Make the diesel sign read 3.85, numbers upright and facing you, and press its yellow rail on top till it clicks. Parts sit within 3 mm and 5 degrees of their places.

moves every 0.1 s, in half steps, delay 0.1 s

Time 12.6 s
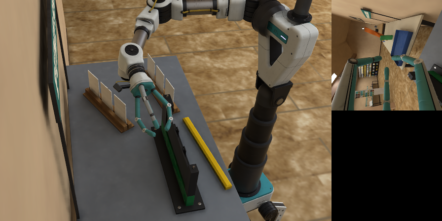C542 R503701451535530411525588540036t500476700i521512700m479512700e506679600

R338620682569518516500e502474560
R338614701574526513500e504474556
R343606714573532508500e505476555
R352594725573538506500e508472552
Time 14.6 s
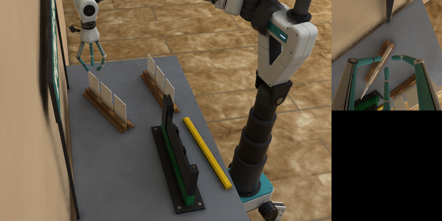C542 R434746586500600500577500564036t500476700i521512700m479512700e511666632

hold
R508496497
R508494497
hold
hold
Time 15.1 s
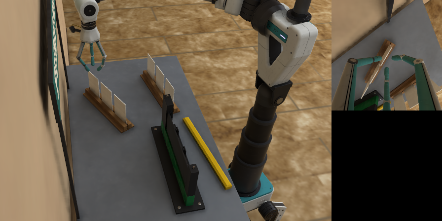C542 R434746586500600500577500564036t500476700i521512700m479512700e511666632

R504496499
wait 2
R504514499
R504532499t500503500i497499500m503499500
R504550499t500505500i495498500m505498500
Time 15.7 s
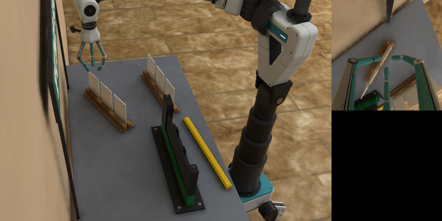C542 R434747586500600500577500564036t500476700i521512700m479512700e511666632

R503558498t500505500
R502554496t500505500i495497500m504497500
R501544494t500505500i496497500m504497500
R500524497t500505500i496497500m504497500
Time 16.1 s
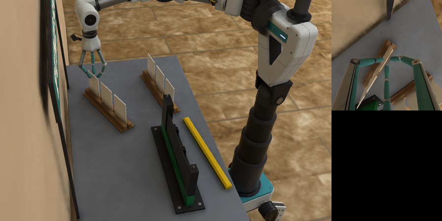C542 R434757586501600500577500564023t500482700i515509700m484509700e511671631

Rt500505500i495497500m504498500
R503500498t500505500i495498500m504498500
Rt500505500i495498500m504498500
Rt500505500i495497500m504497500
